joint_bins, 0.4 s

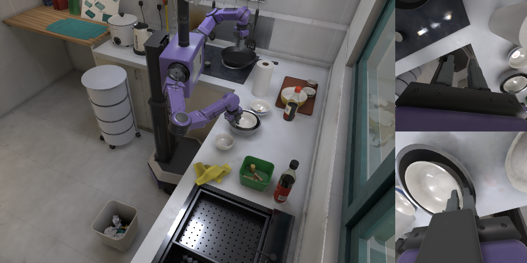R joints 71 71 95 133 51 79 -100, 411 -183 858, 20 24 -95, -61 -73 -31, 12. L joints 151 85 60 132 -11 -140 -31, 330 311 1081, 0 0 -100, 71 -70 1, 30. Torso joints 713. Base. Camera 468 -1329 1899, -17 69 -70, 97 26 2

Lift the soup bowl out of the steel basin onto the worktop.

128 128 127 128 127 127 129 34 128 128 128 128 128 128 128 81 128 128 128 128
